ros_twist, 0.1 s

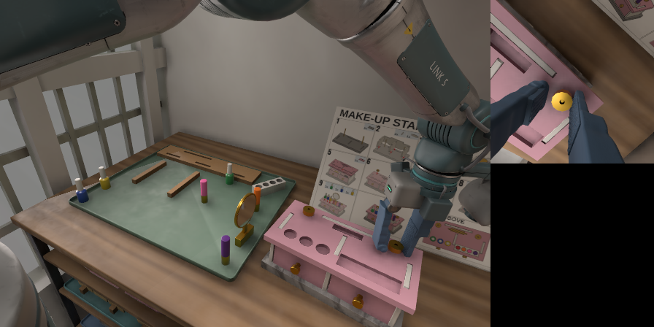R 591 -450 108, 0 -1 -100, 42 -91 1, 32. Base. Camera 111 -376 483, 75 44 -49, 52 -85 4

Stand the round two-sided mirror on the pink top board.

twist: {linear: {x: 0.001, y: 0.002, z: 0.026}, angular: {x: 0.00, y: 0.00, z: 0.00}}
gripper: {position: 0.039}
cmd_vel: {linear: {x: 0.000, y: 0.000}, angular: {z: 0.00}}
